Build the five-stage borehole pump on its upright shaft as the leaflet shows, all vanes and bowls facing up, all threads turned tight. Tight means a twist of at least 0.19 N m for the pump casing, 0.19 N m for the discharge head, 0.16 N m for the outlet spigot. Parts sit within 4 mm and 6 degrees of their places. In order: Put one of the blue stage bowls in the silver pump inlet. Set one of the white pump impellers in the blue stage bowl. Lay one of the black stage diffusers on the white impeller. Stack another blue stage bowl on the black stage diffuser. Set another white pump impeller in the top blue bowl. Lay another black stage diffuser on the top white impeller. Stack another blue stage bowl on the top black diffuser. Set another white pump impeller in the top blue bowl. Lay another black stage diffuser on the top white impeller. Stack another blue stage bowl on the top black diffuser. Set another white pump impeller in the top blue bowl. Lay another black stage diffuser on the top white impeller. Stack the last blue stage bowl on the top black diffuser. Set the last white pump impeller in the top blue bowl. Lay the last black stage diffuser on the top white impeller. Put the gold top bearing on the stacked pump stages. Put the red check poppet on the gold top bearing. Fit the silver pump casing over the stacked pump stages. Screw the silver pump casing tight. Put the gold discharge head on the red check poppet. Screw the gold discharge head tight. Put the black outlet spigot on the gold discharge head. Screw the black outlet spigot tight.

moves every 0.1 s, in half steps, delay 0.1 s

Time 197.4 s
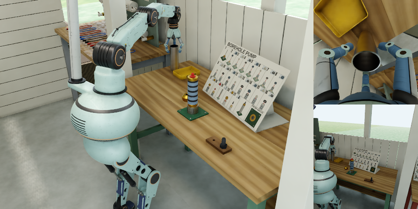C529 R521686767500600500419500558068t500459647i537521647m462521647e480608691

Rt500505500i496497500m505497500
Rt500505500i496497500m505497500
Rt500505500i496497500m505497500
Rt500500499i499500500m505497500
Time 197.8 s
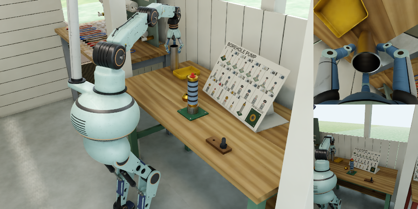C529 R521686767500600500419500558057t500464647i533519647m468518647e481608691

Rt500503499i496498499m504498499
Rt500510497i488493496m512494496
Rt500517495i480488493m519490492
Rt500519494i478487491m521488491
R500498500
hold
R500494500
R500490500
R500482500
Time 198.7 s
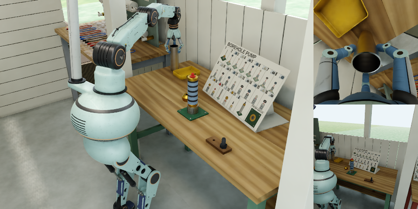C529 R521686767500600500419500558053t500466646i531518646m470517647e480608691

R501472498
R502454494500498500500
R504432488500496500500
R509410479500496500500
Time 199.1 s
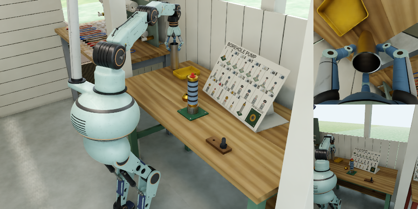C529 R521679766500600500418500557053t500466646i531518646m470516647e480603689

R515398468500496500500
R516394464500494500500t500515495i478489492m523490491
R516392464499494502500
R517394462499496502500
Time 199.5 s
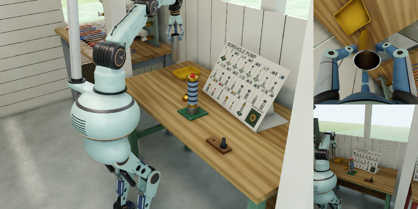C529 R524660761500600501416500555053t500468646i532517646m469515647e480592685

R517392460500496500500
R514396460500494500500i476490491m524491491
R515398458500494500500
R519400454500494500500
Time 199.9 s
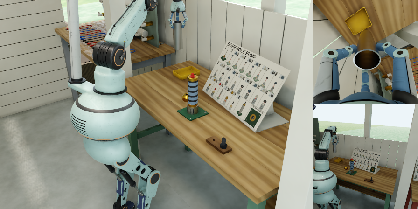C529 R528638752500600501414500552053t500468646i532517646m469516647e481583679

R519406444
R523420429497496500500i476491492m524492491
R526430416497494500500
R529454406500494500500
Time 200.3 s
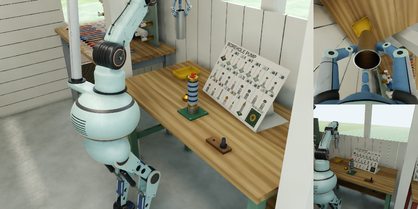C529 R532618741500600501413500549053t500468646i532517646m469516647e482575672

R528474397500494500500
R525492392i475492491
R525502392500496500500
R520508394500494500500
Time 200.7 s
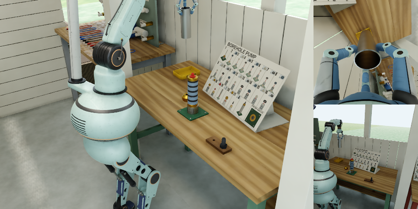C529 R538613719500600501411500545053t500469646i533517647m470517647e479559656

R518510394498494499500
R515510392498494499500
R513510390t500513496m525492491
R509510392497496500500
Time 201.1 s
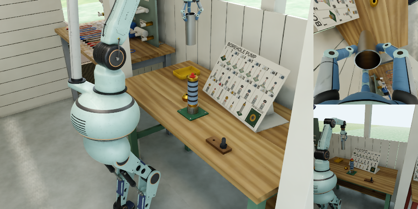C529 R542616693500600501409500541053t500469646i532518647m469517647e472548638

R505510391497494500500
R502508392498494499500
R501508389498496499500t500512496i474492491
R497508388499496502500
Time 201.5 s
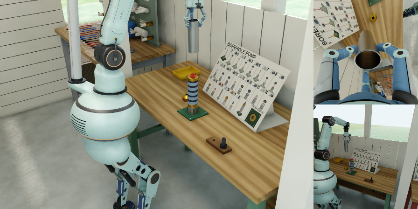C529 R543619672500600501407500538053t500469646i533518647m470518647e467544631

R492510391499494502500
R487510390498494499500
R485510391498494499500
R481508393
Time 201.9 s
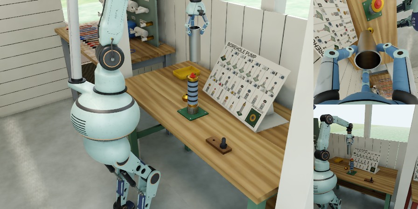C529 R542621648500600501406500534053t500470646i532519647m469518647e460540624

R478508399497496500500t500510496m525492490
R479508414497494500500
R479506433497494500500
R485502455
